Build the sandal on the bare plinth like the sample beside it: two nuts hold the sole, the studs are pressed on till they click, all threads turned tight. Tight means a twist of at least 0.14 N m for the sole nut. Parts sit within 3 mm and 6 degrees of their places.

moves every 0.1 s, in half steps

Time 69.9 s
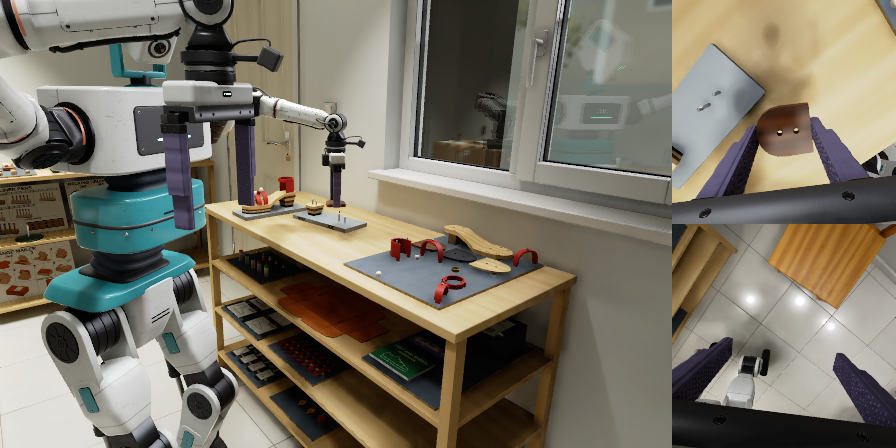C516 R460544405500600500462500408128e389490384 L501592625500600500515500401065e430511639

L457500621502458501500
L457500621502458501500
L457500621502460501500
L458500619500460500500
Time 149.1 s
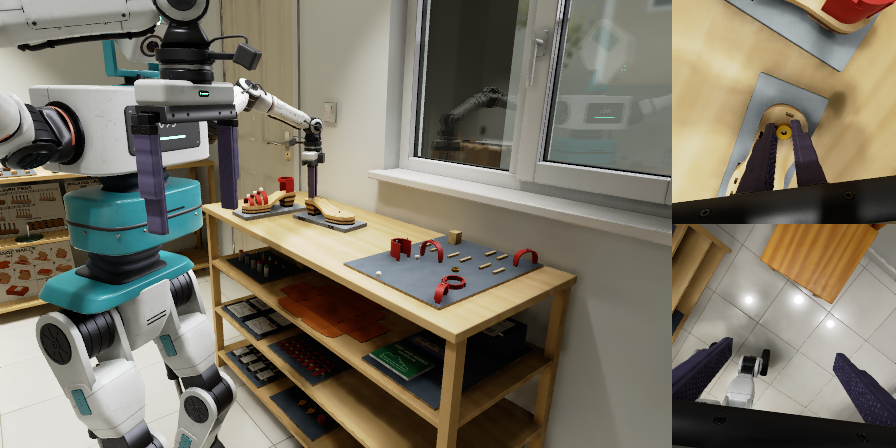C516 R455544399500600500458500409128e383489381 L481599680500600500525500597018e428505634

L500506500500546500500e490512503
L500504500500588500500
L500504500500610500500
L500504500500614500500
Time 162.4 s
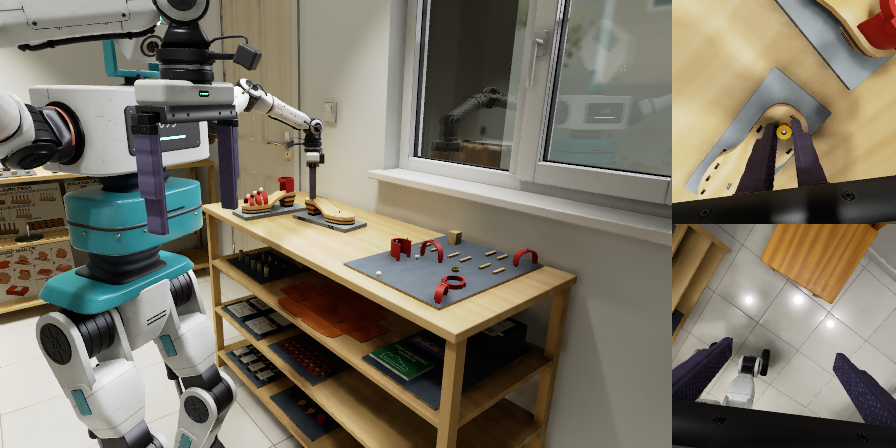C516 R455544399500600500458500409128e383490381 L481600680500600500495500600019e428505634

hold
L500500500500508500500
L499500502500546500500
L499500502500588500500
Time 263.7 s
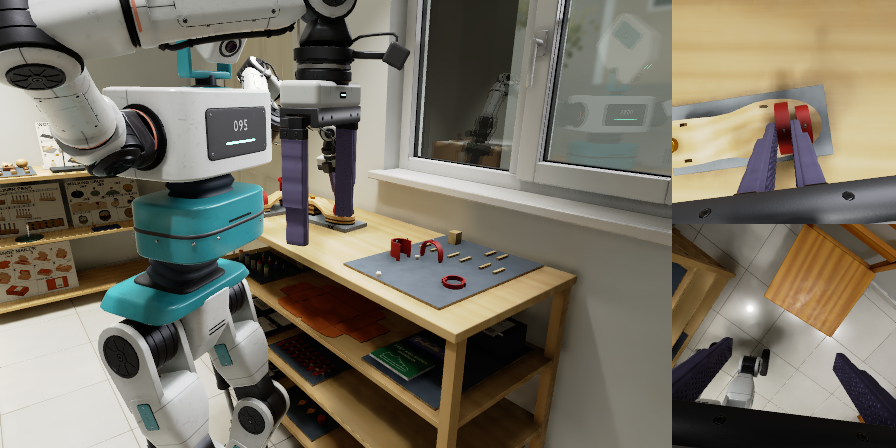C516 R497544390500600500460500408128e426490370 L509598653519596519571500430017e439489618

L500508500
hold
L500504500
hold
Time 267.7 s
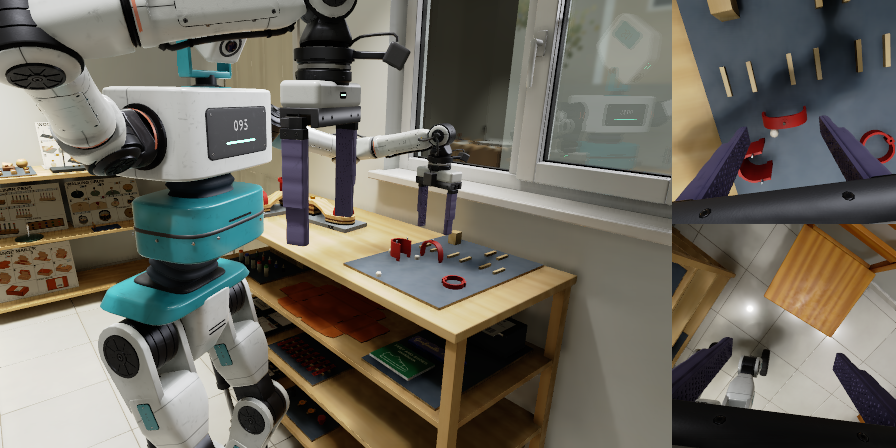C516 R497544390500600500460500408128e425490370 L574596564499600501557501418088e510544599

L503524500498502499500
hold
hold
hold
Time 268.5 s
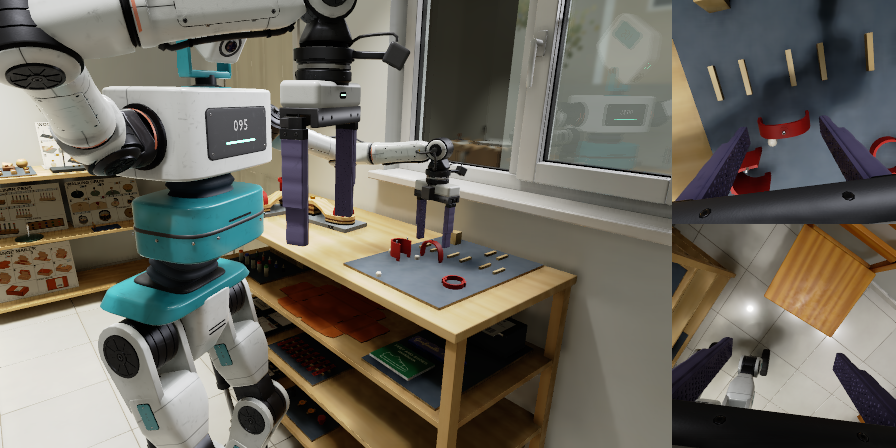C516 R497544390500600500460500408128e426490370 L573606563500600500557500418088e508547600

L500550500
L500540500
L499530502
L500522500
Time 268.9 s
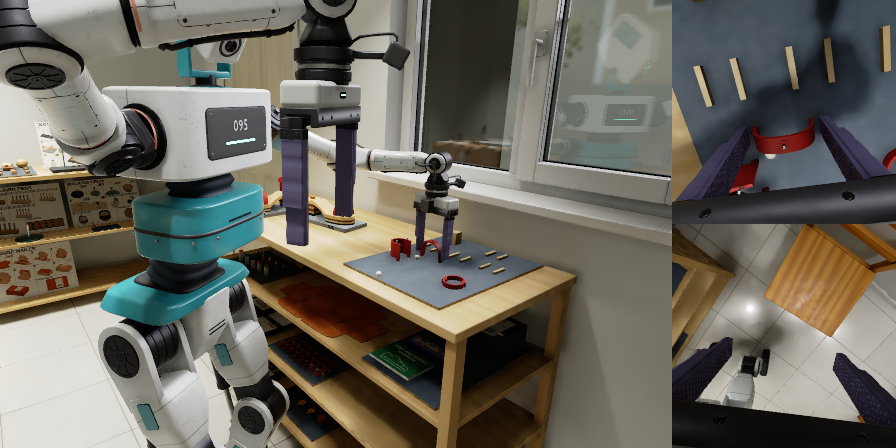C516 R497544390500600500460500408128e425490370 L573615563500600500557500418088e507549599

L500514500
hold
hold
L500498500500498500460
L500498500500498500460
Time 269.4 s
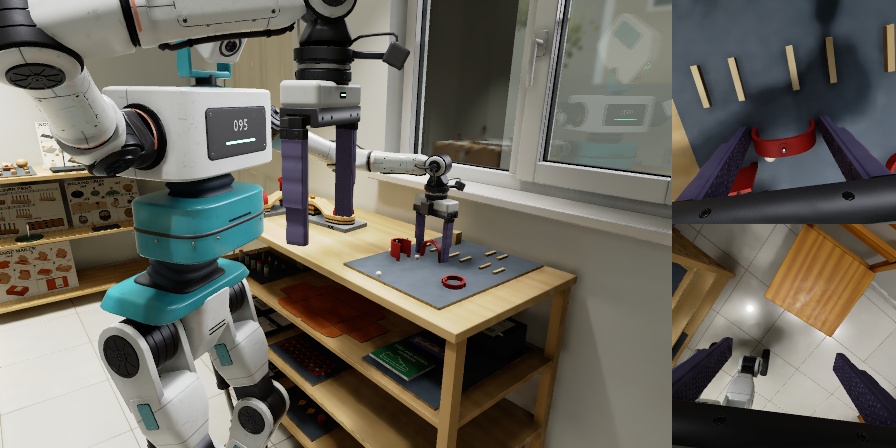C516 R497544390500600500460500408128e425490370 L573617563500600500557500418088e507550599

L500500500500500500460
L500500500500500500460
L500500500500500500490
L500500500500500500490
L500500500500500500490
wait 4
L500476500
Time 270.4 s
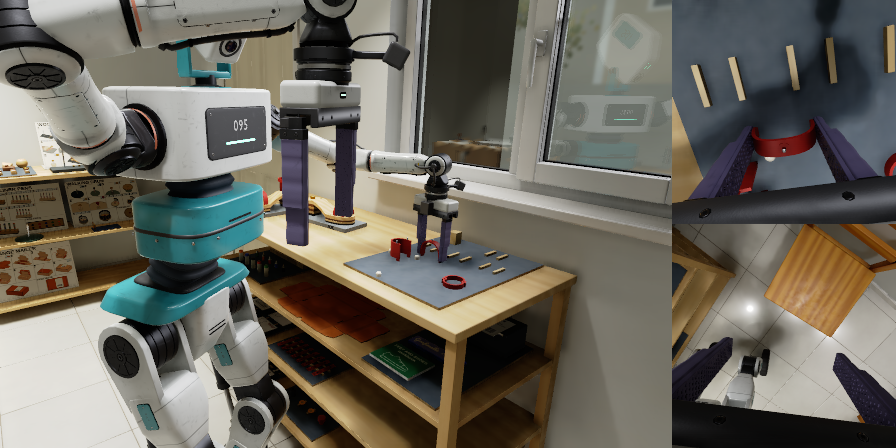C516 R497544390500600500460500408128e426490370 L573616563500600500557500418073e507550599

L500448500
L500420500
L498404503500498500500
L484406521500490500500
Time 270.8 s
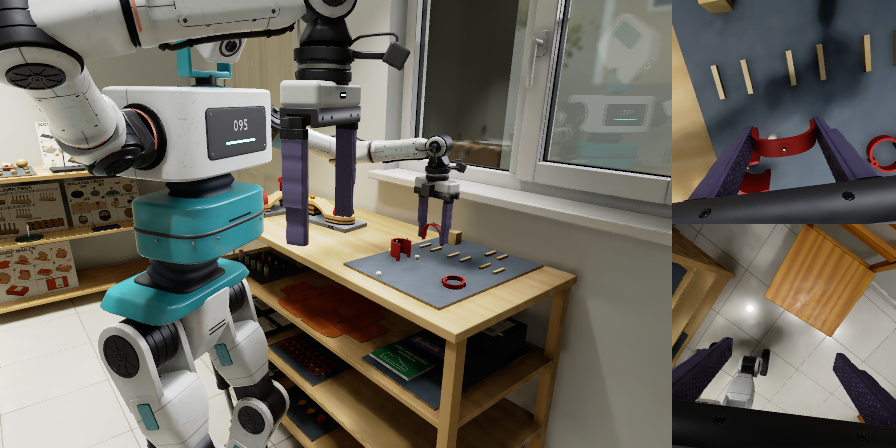C516 R497544390500600500460500408128e426490370 L573601564500600500558500418073e508545601

L470420542500478500500
L451454571499464502500
L436486590499454502500
L430498595499450502500
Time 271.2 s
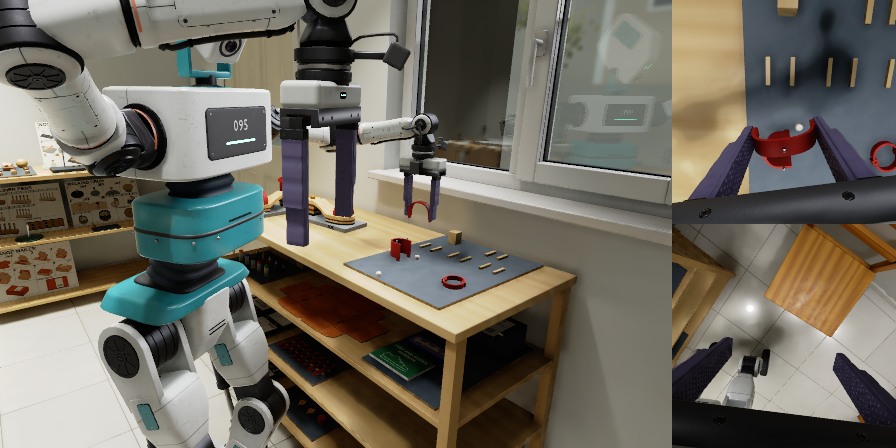C516 R497544390500600500460500408128e426490370 L565590575501600500573499432073e497533613

L431498593499450502500
L431498593499450502500e418352525
L431498596499448502500e421378507
L430498600500448500500e426406498
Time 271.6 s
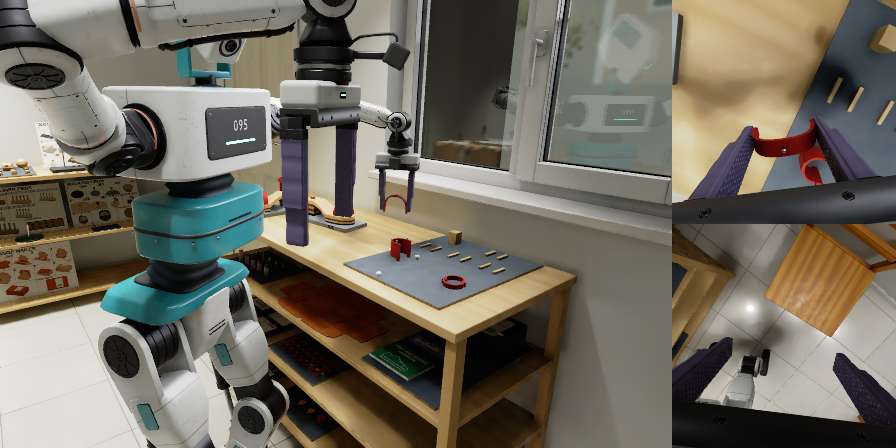C516 R497544390500600500460500408128e425490370 L550590595501600500593499464073e478502620

L430498600502448501500
L429500599499448502500
L429500599499448502500
L429500599502448501500
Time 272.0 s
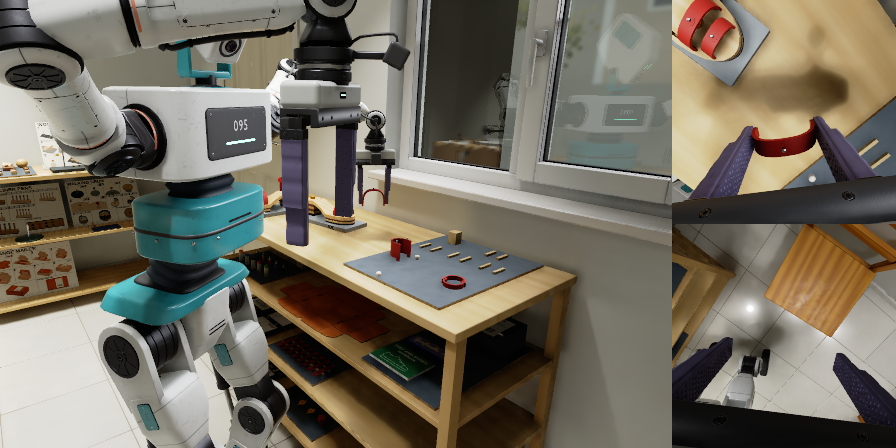C516 R497544390500600500460500408128e426490370 L534589617501600499600499503073e464489619

L430500597502450501500
L430498597502450501500e457488497
L427500598502448501500e460496499
L428502596500448500500
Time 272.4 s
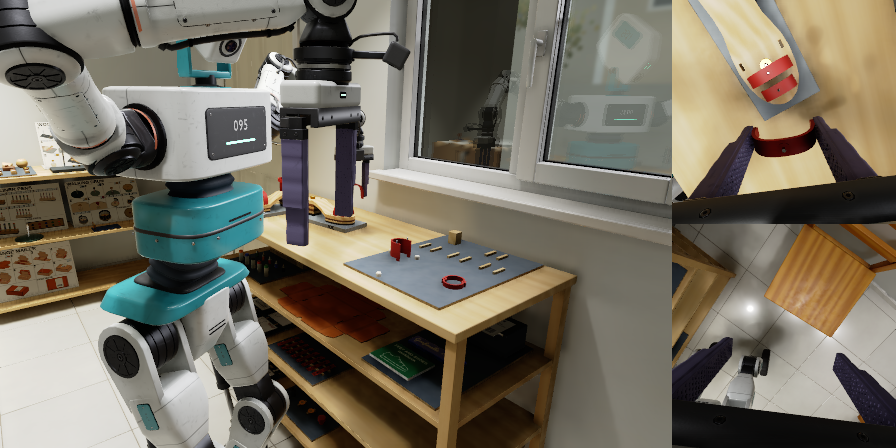C516 R497544390500600500460500408128e425490370 L516589641501600500589499546073e454486618

L432506594500450500500
L447526575502462501500
L464550550502474501500
L483558525502486501500
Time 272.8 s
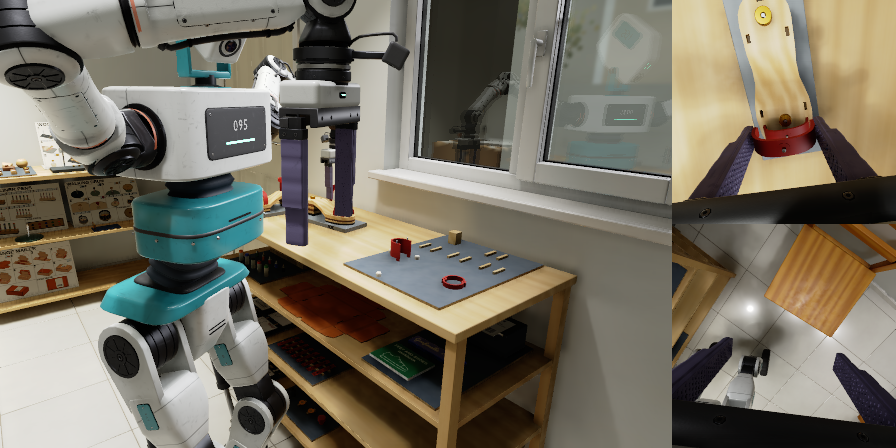C516 R497544390500600500460500408128e425490370 L505593656501600499573500569073e452489619

L495552509
L500540500
L500526500
L500514500
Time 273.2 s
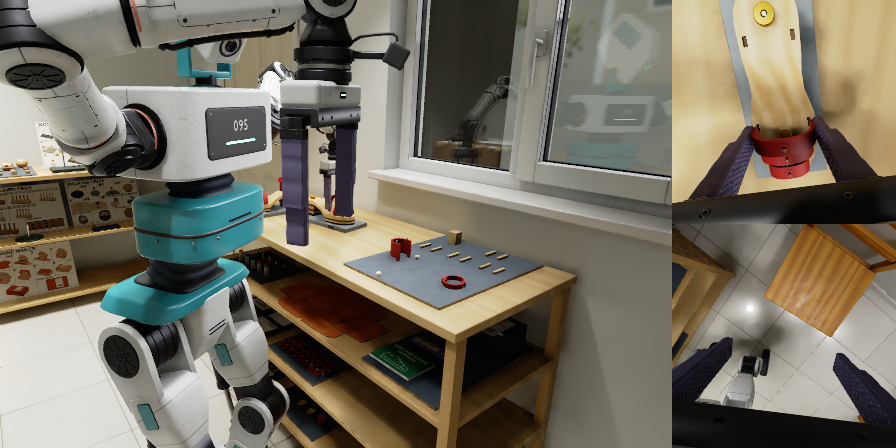C516 R497544390500600500460500408128e425490370 L504604658501600500570500572073e455493621

hold
hold
hold
L498504499
L500510497499500502500
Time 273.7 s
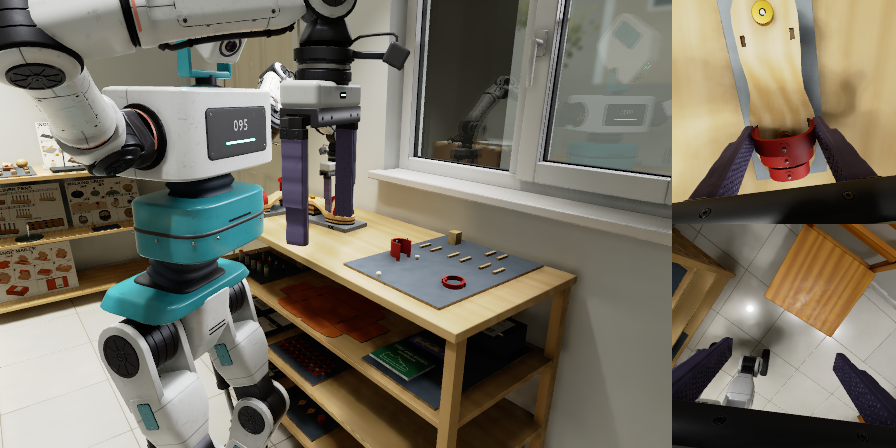C516 R497544390500600500460500408128e426490370 L504605658501600500570499572073e455493621

L500512497
L498512499e499510504
L500508500
hold
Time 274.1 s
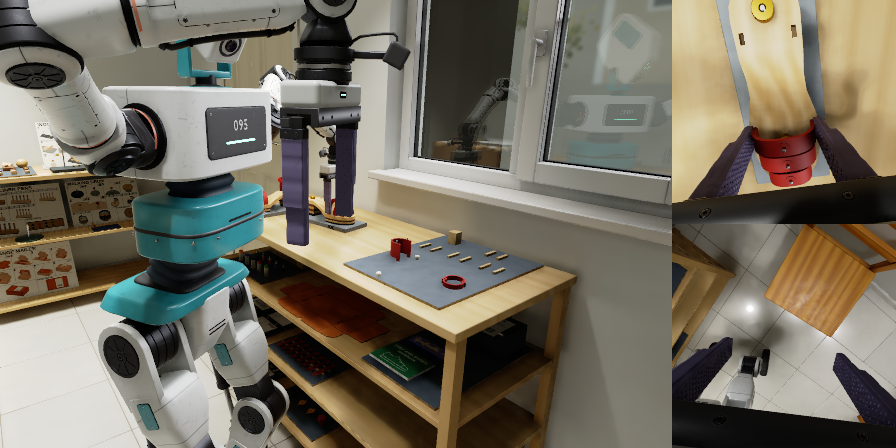C516 R497543390500600500460500408128e426490370 L504607658500600499570500572073e456495622

hold
hold
L500504500
L500510500
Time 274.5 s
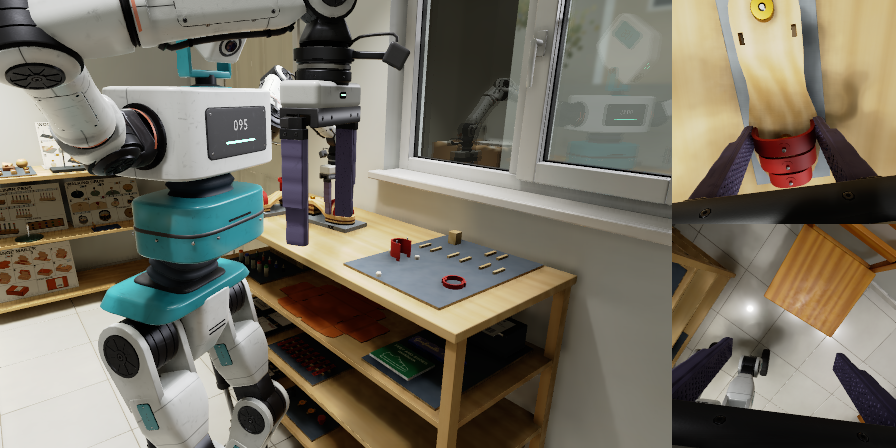C516 R497544390500600500460500408128e426490370 L504608658500600499570500572073e456495622

hold
hold
hold
L500502500
L500500500500500500510
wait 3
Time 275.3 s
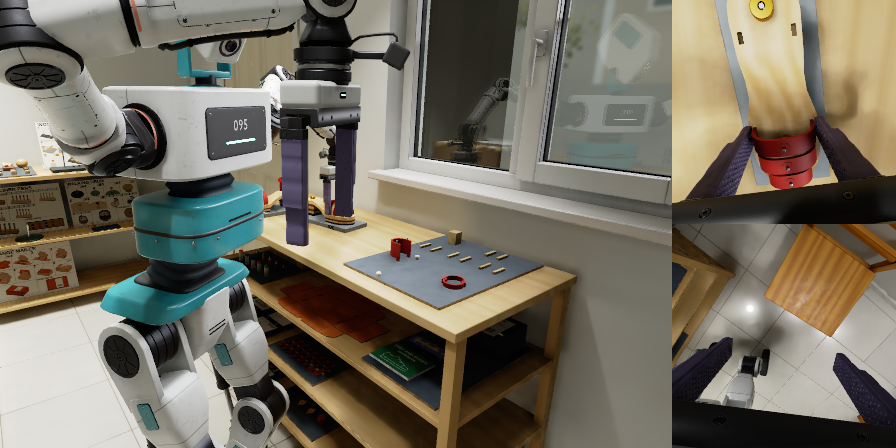C516 R497544390500600500460500408128e425490370 L504608658500600500570500572083e456495622

hold
hold
L500496500
L500474500
L498448499
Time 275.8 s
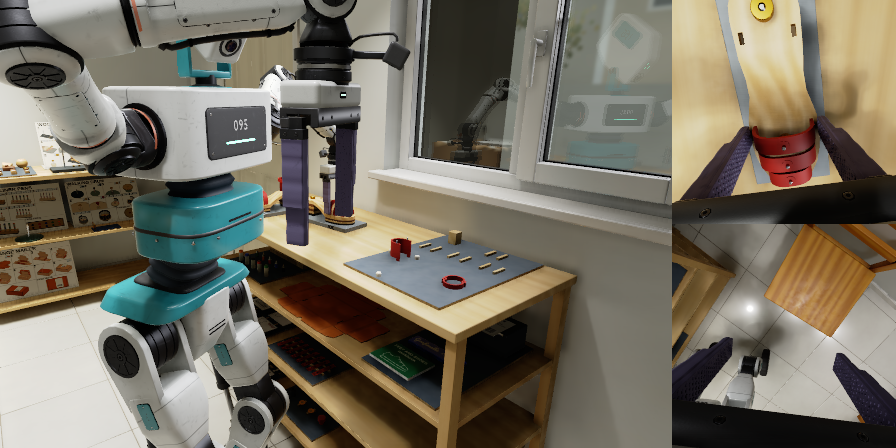C516 R497544390500600500460500408128e425490370 L504606658500600500570500572083e455494622

L500420497500502500500
L505406491500508500483e472462481
L517420468500532500500e472470484
L530448442500558500500
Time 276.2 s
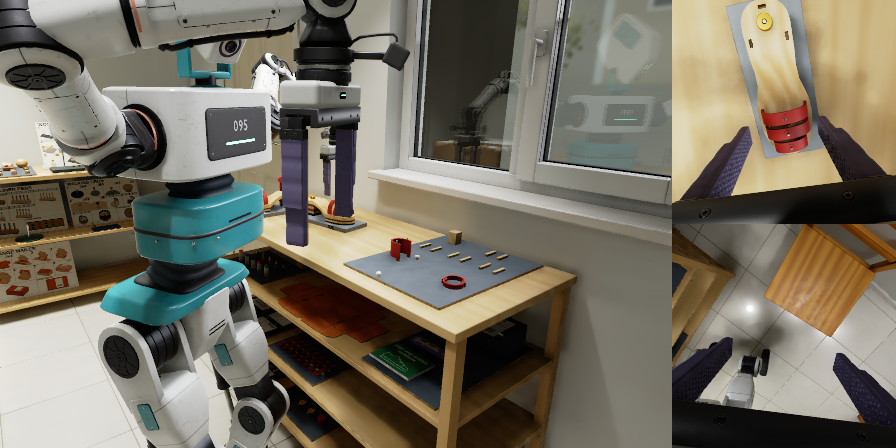C516 R497544390500600500460500408128e426490370 L505588655500600500577499564083e450486618

L536476427499572502500
L539494424499574502500
L540500422498576499500
L540500422498576499500e505512506
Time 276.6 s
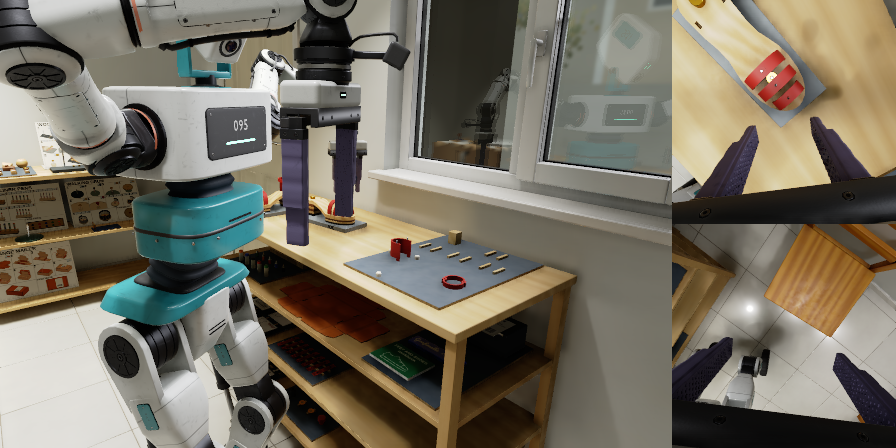C516 R497544390500600500460500408128e426490370 L513585641500600500598500520066e450484617

L541500421498574499500e511516509
L540502422500574500500e518516509
L538502421500576500500
L540500422498576499500
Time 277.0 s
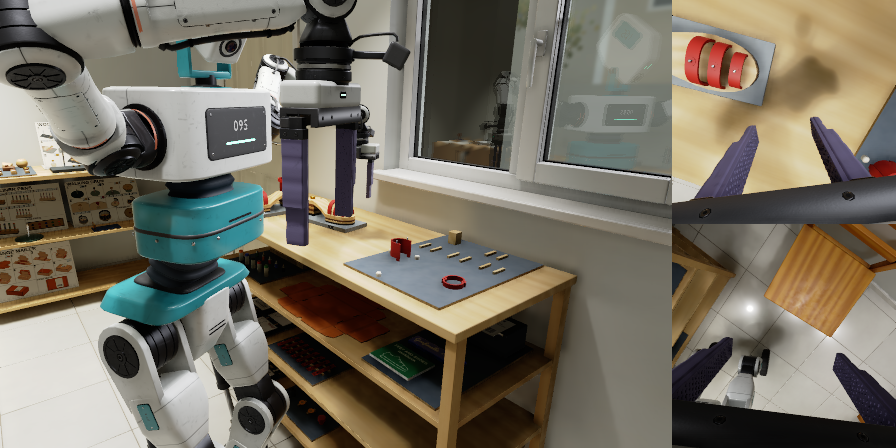C516 R497544390500600500460500408128e426490370 L521585624500600501593500463066e454487619

L537500422497574500500
L537500422499574502500
L540500422500576500500
L540500422498576499500
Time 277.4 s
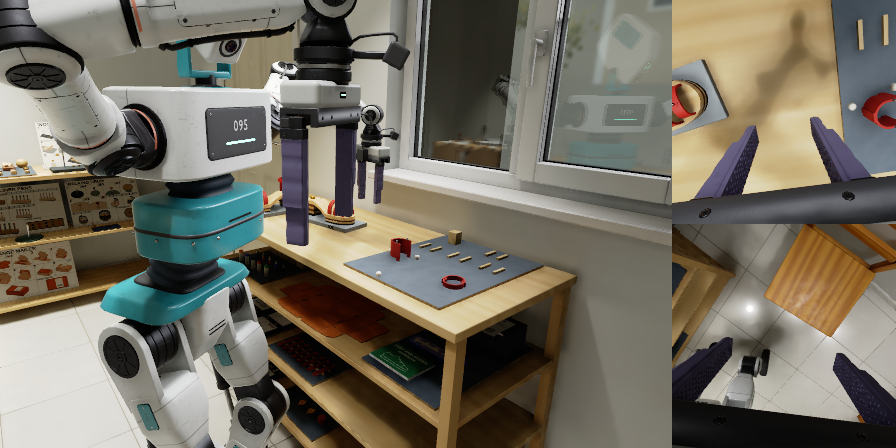C516 R497544390500600500460500408128e426490370 L531585604500600500552501414066e462493621

L540502422498574499500e551546509
L540502422500574500500
L540500422500576500500
L537500422500576500500
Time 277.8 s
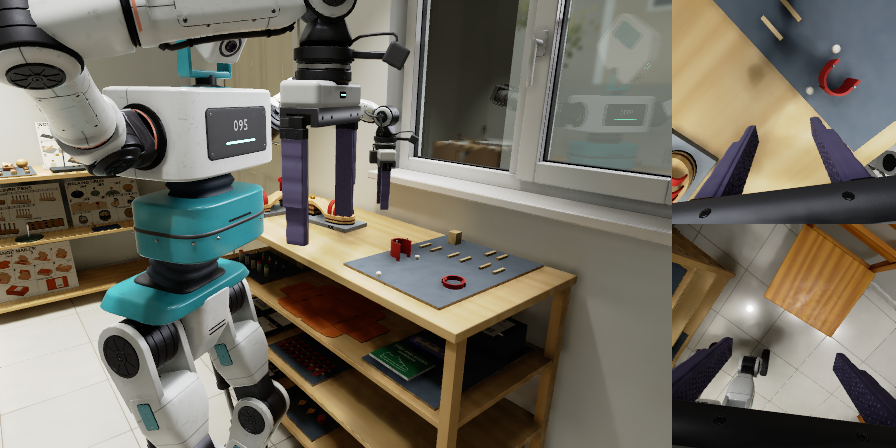C516 R497544390500600500460500408128e426490370 L540585588500600501497501400066e475503622

L539500424498574499500
L539502424498574499500
L537510425500572500500
L535522431500566500500
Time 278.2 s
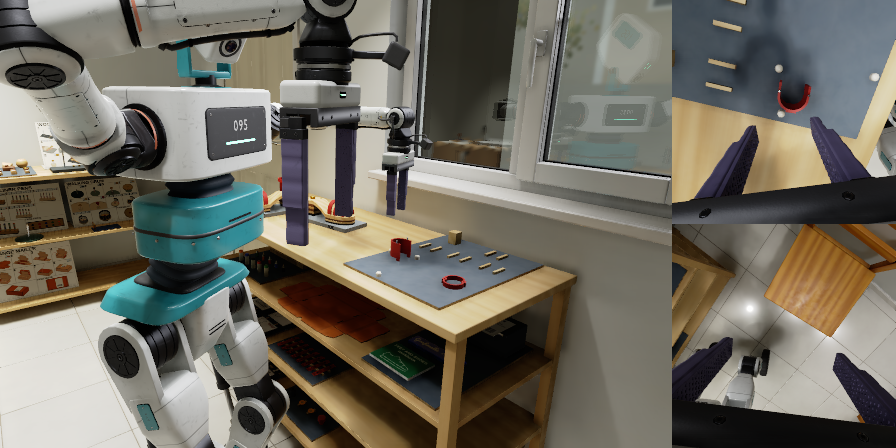C516 R497544390500600500460500408128e426490370 L548586571500600500444500417066e490521618

L525544451500546500500
L512560474500524500500
L505554491500510500500
L501538498
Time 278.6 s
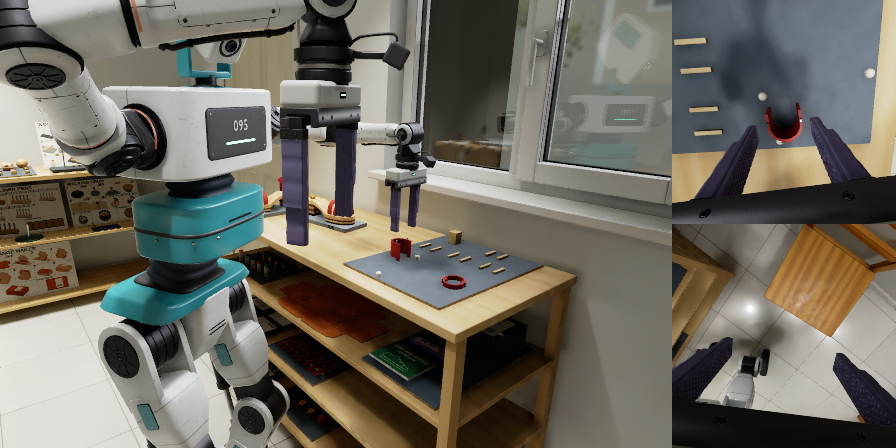C516 R497544390500600500460500408128e425490370 L552597564499600501426500433066e496532614

L500520500498500499500
hold
hold
hold
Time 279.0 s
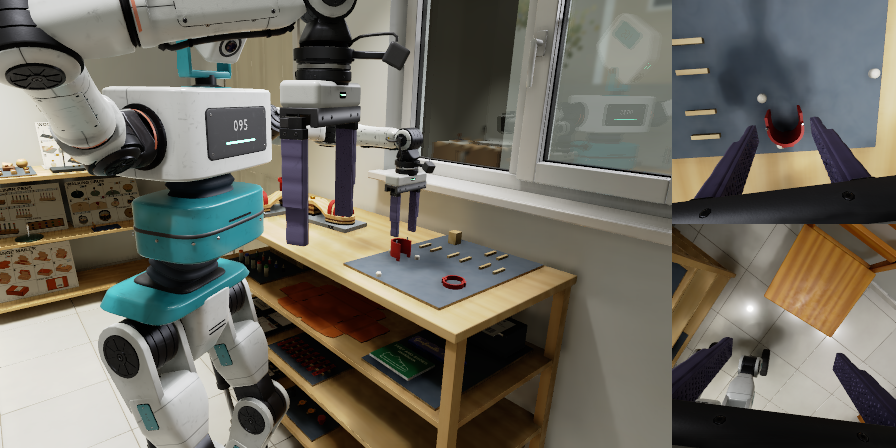C516 R497544390500600500460500408128e426490370 L552599564500600500426500433066e496532614

L500520500
L498542499
L498552499
L500548500
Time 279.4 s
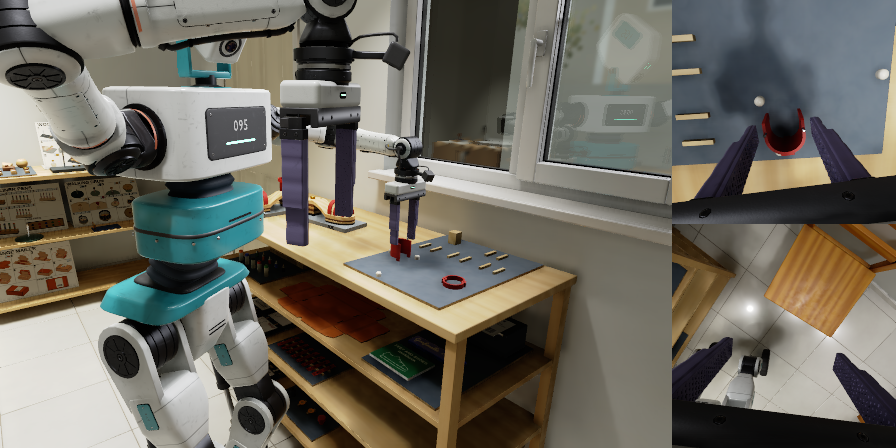C516 R497544390500600500460500408128e426490370 L551605564500600500426500433066e496533614

L500538500
L500528500
L500516500
hold
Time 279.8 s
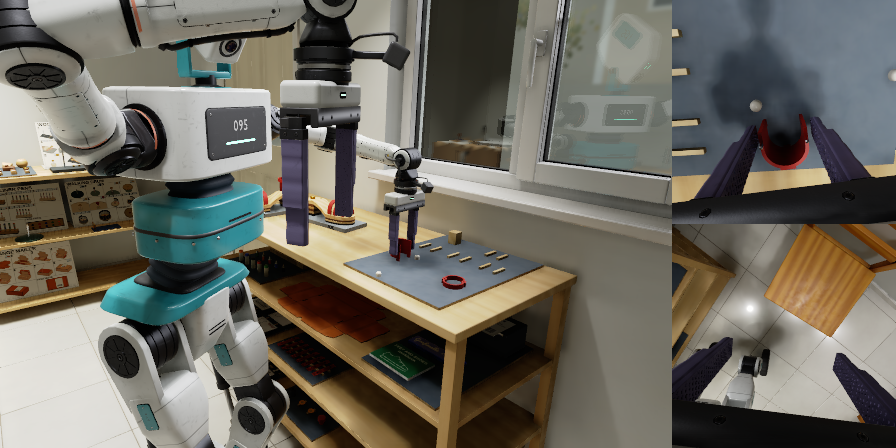C516 R497544390500600500460500408128e426490370 L551613564500600500426500433066e496535614

hold
L500500500500500500460
L500500500500500500460
L500500500500500500460
L500500500500500500460
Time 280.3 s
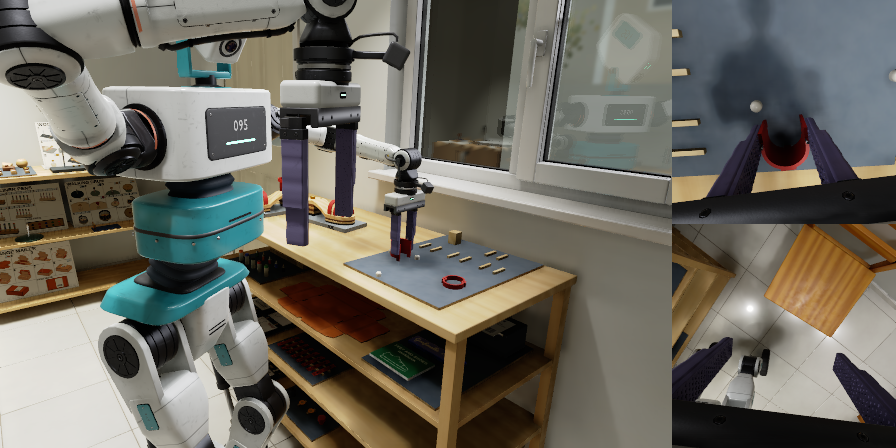C516 R497544390500600500460500408128e426490370 L551613564500600500426500433052e496535614

L500500500500500500490
L500500500500500500490
L500500500500500500490
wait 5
L500474500
L500446500
L500420500
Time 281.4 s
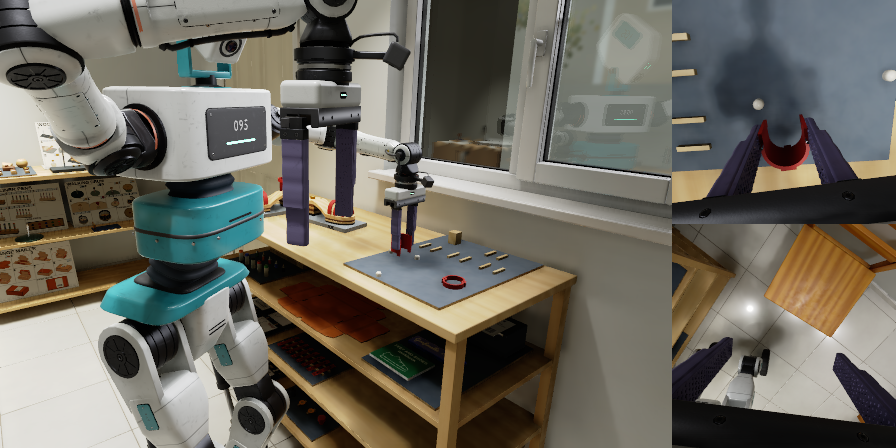C516 R497544390500600500460500408128e426490370 L552607564500600500426500433052e496534614

L499406502
L493400512
L482408529
L464442560
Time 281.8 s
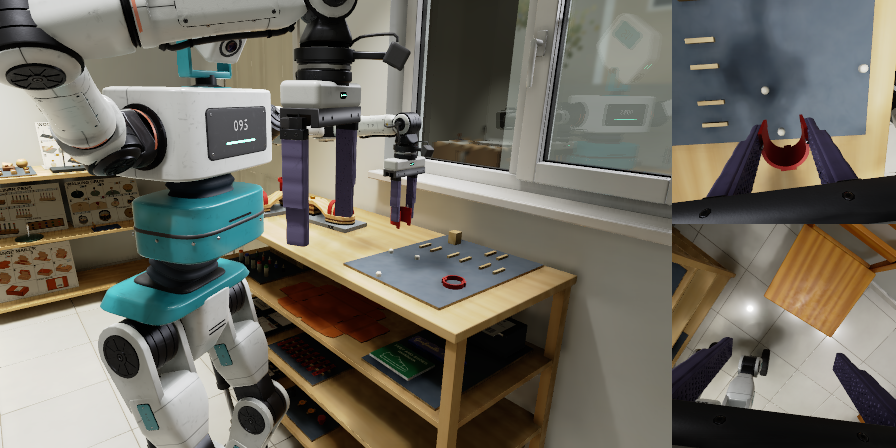C516 R497544390500600500460500408128e426490370 L550587567500600500426500433052e493526616

L446476590e407380539
L439492602500498500500
L439498605
L439500605499498502500
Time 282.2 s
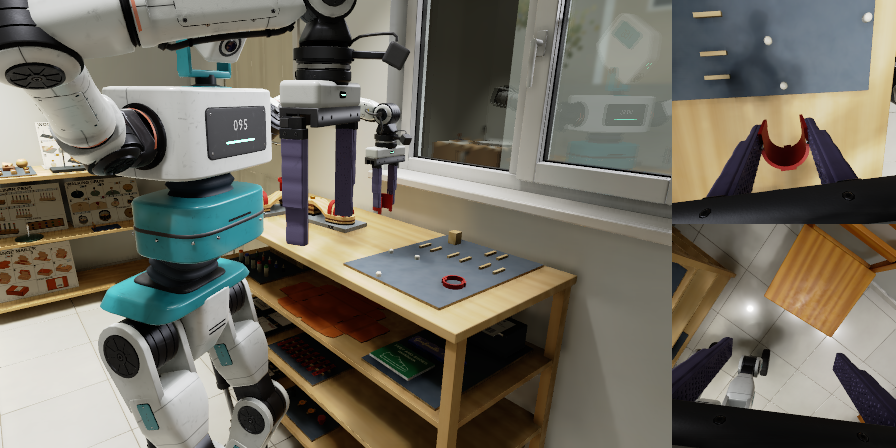C516 R497543390500600500460500408128e426490370 L539583585501600500426501432052e472501622

L439500605
L439498605502498501500
L438498604
L438500604502498501500e431486492
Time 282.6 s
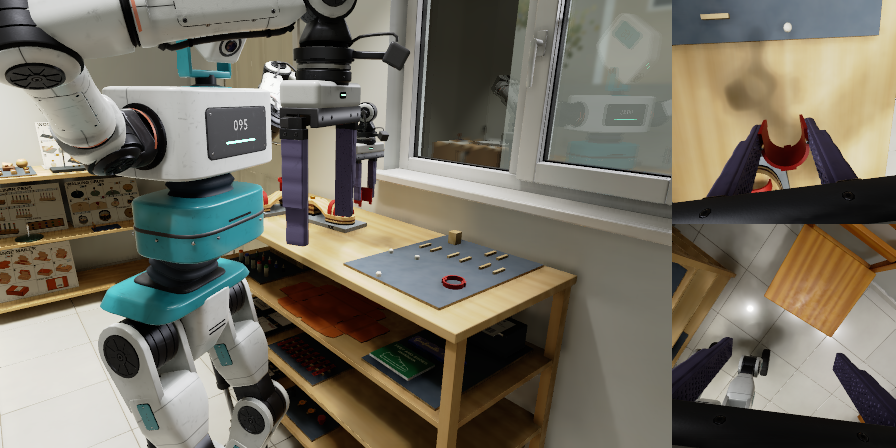C516 R497544390500600500460500408128e426490370 L524583610500600499427500432052e454491620

L439500605e439496494
L441500603502498501500e446498494
L441500603502498501500
L438500604502498501500
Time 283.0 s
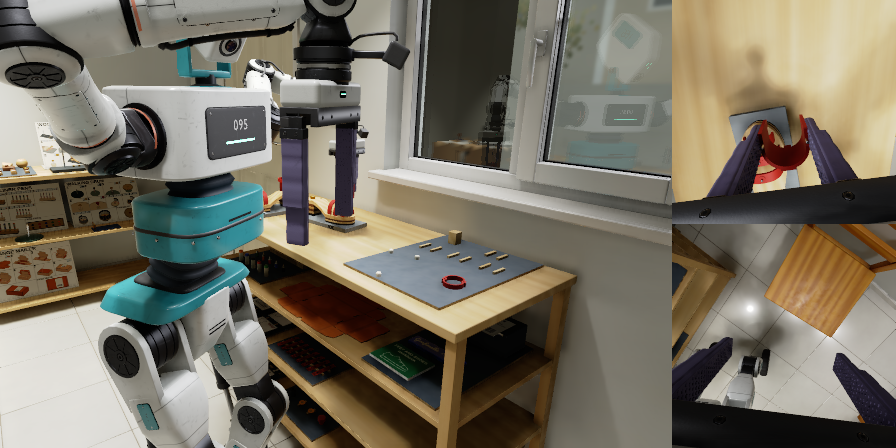C516 R497543390500600500460500408128e425490370 L511584633500600499428500430052e441491619

L438500604
L439500605502498501500
L441500603
L439500602
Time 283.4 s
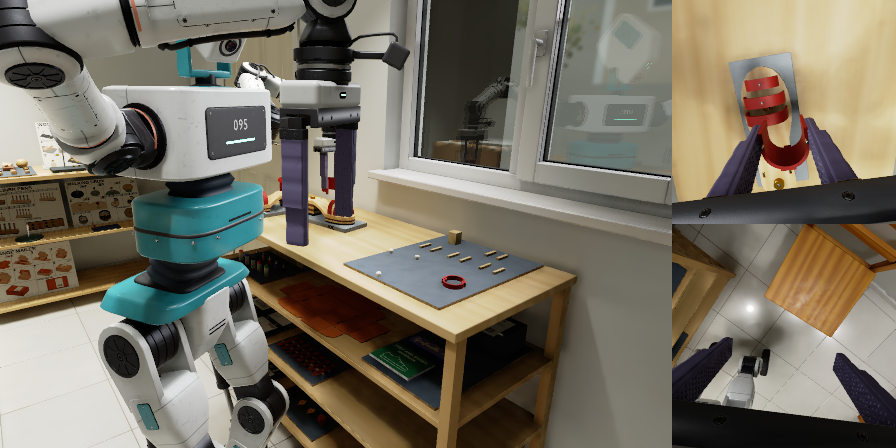C516 R497544390500600500460500408128e425490370 L497584655500600499429499429052e436493619

L441500599503498500500e493530510
L447508588
L459520572
L475532546
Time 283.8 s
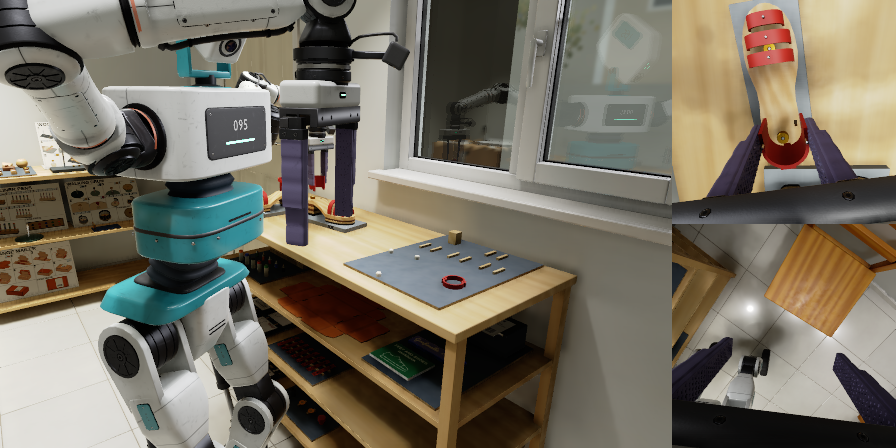C516 R497544390500600500460500408128e425490370 L485586674501600499430500429052e435500621

L490540523
L498534509
L500524503
L500512500
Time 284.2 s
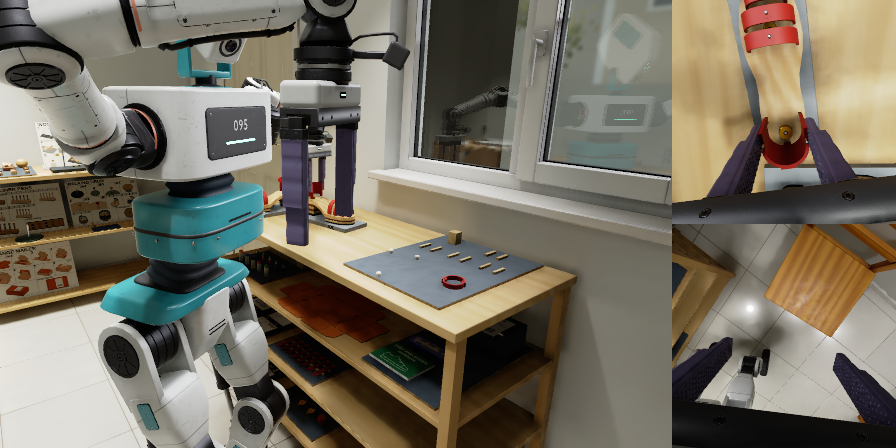C516 R497544390500600500460500408128e425490370 L484592677500600500430500429052e437504623

hold
hold
L500500500
hold
L500496500504500505500
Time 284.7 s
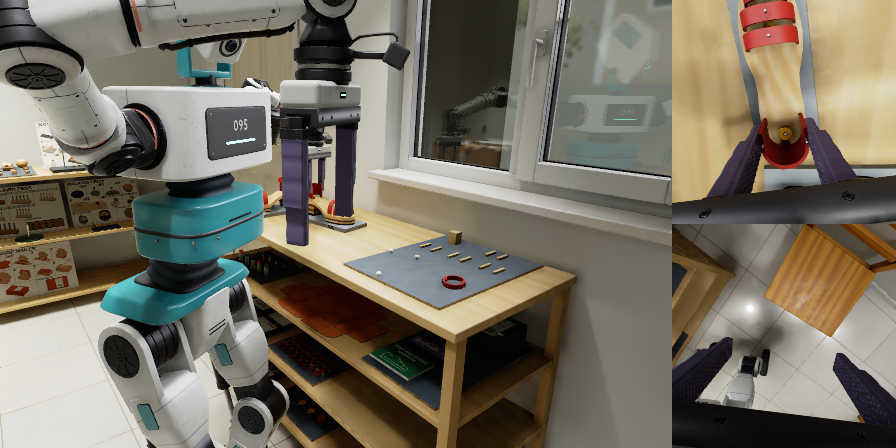C516 R497544390500600500460500408128e425490370 L484593678500600500430500429052e437504623

L501492498507500508500
L501496498506500505500
L499504502503500502500
hold
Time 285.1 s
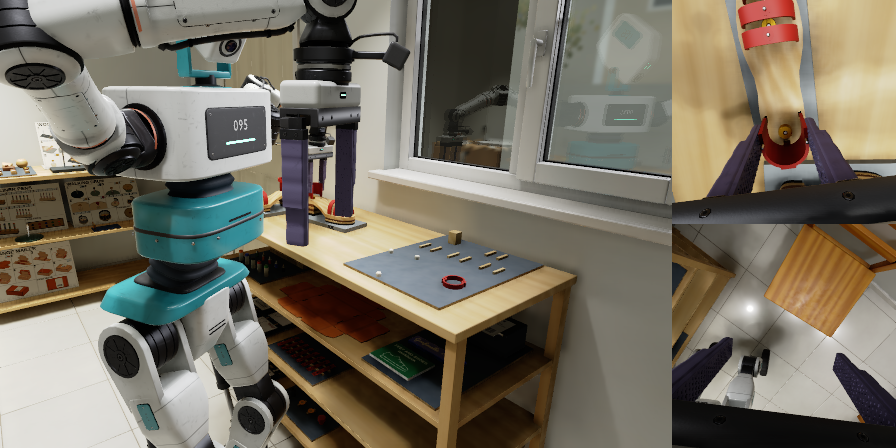C516 R497544390500600500460500408128e426490370 L484593677496600504430500429052e438502622

hold
hold
hold
L501504498
L501508498
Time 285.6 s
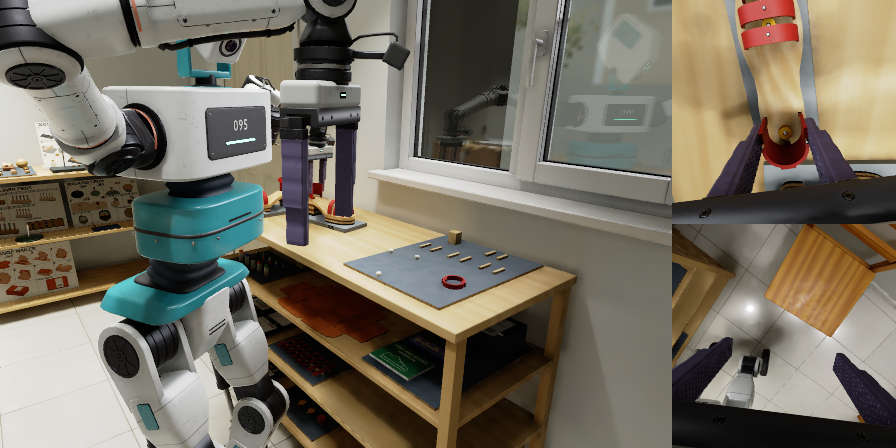C516 R497544390500600500460500408128e426490370 L484594677496600504430500429052e438502622

L500510500
L500510500
hold
hold
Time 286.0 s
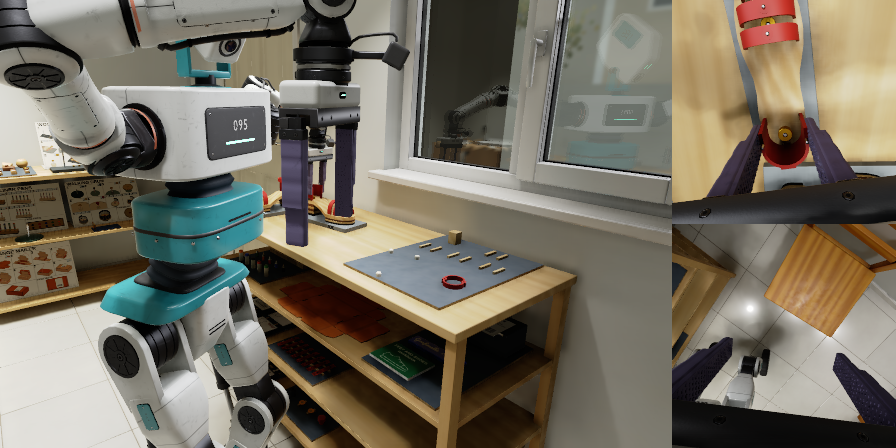C516 R497544390500600500460500408128e425490370 L484595677496600504430500429052e438503623

hold
hold
hold
hold
L501506498
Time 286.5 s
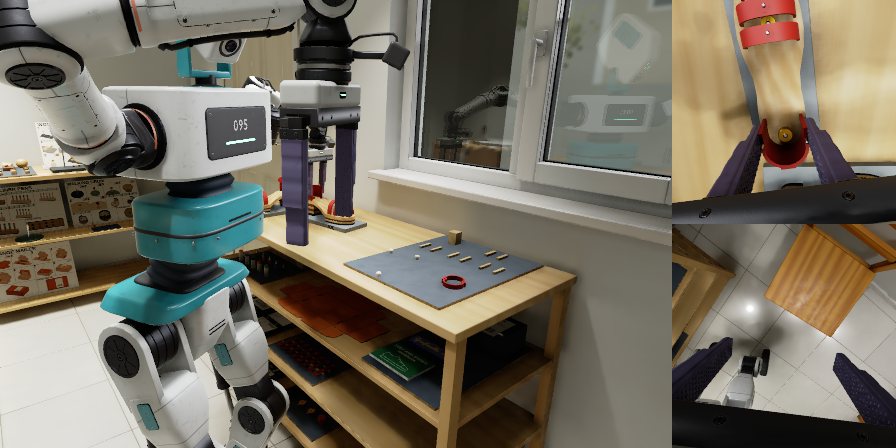C516 R497544390500600500460500408128e425490370 L484595678496600504430500429052e438503623

L501512498
hold
hold
hold
L501500498500500500510
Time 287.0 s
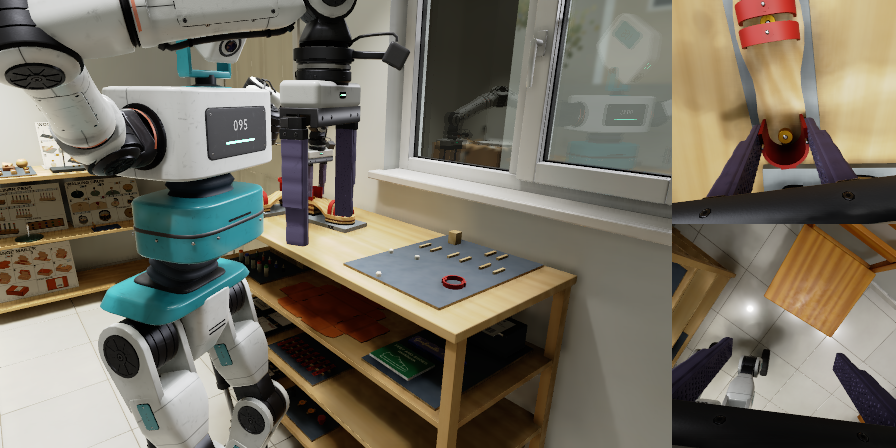C516 R497544390500600500460500408128e426490370 L484596678496600504430500429052e439503623

hold
hold
hold
hold
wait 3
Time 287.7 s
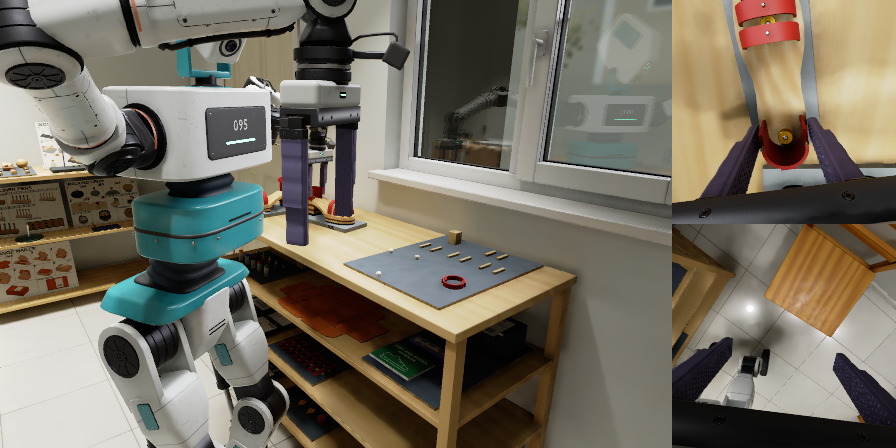C516 R497544390500600500460500408128e425490370 L484597677496600504430500429062e439503623

L499496502
L499474502
L500446500500500500512
L506422489500502500500
